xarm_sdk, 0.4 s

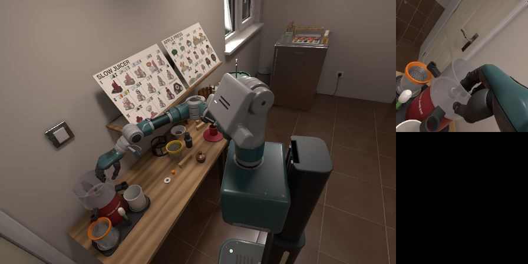R 626 -18 1007, 25 23 -94, 59 74 33, 18, tips 15 31 124, 21 66 125, 8 63 126, -12 63 121, -27 70 109. Base. Camera 47 386 1661, 26 -73 -63, -96 -25 -12
arm.set_servo_cartesian([626.1, -18.4, 1006.6, 160.7, 2.9, 140.7])
arm.set_gripper_position(158)
arm.move_thumb(15.1, 31.5, 123.8)
arm.move_index(21.0, 65.8, 125.0)
arm.move_middle(8.0, 62.8, 126.0)
arm.move_ring(-12.2, 63.2, 121.3)
arm.move_little(-27.1, 70.1, 109.1)
base.move(0.0, 0.0, 0.0)

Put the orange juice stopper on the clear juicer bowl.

arm.set_servo_cartesian([625.5, -18.2, 1009.3, 160.7, 2.8, 140.7])
arm.set_gripper_position(195)
arm.move_thumb(15.1, 28.3, 124.8)
arm.move_index(20.9, 65.9, 125.5)
arm.move_middle(5.1, 65.6, 125.7)
arm.move_ring(-12.1, 66.0, 121.3)
arm.move_little(-27.4, 68.3, 109.1)
